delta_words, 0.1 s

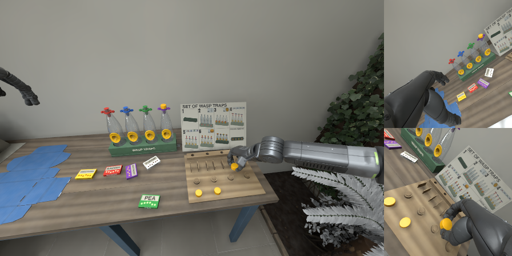R 198 510 397, 0 100 0, -43 0 90, 24, tips 15 28 124, 23 67 126, 6 68 125, -10 42 58, -21 41 52. L -438 160 293, 0 100 -1, 10 -1 -99, 86, tips 15 4 124, 24 -97 125, 6 -97 126, -10 -40 66, -21 -39 60. Base. Head 0 36. Camera 643, 0 59 81, 100 0 0

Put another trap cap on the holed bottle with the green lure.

R left 9 up 53 away 32 ccw 5 close 15t501507499i500496499m500497499r500500500l500500500 L right 0 open 1i500500500m500500500r500500500l500500499 B500500500 E501500
